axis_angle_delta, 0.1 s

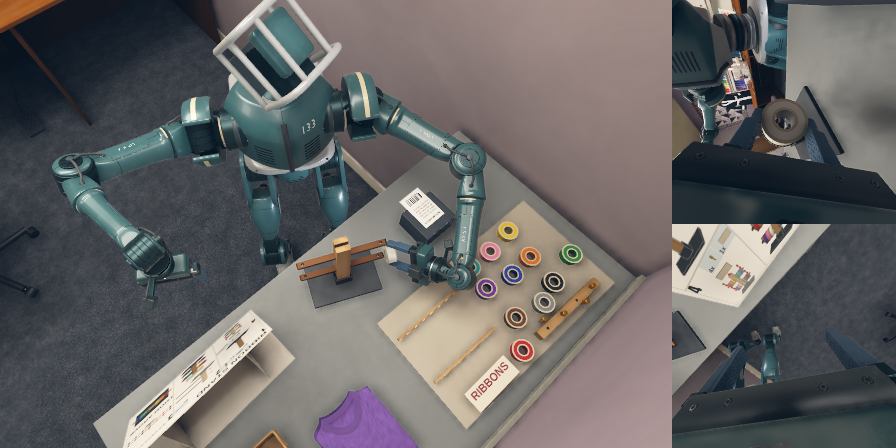R 433 -319 222, 0 0 -100, 0 -100 0, 110. L 413 234 94, -61 -68 -40, 50 6 -86, 57. Base. Camera 821 12 1274, -41 7 -91, 19 98 -1

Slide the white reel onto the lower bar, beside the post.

right position: 0.0 0.0 0.0
left position: 0.1 -1.0 0.1; rotation: -0.50 0.50 0.71 0.7; gripper: 5.1
base: 0.0 0.0 0.0
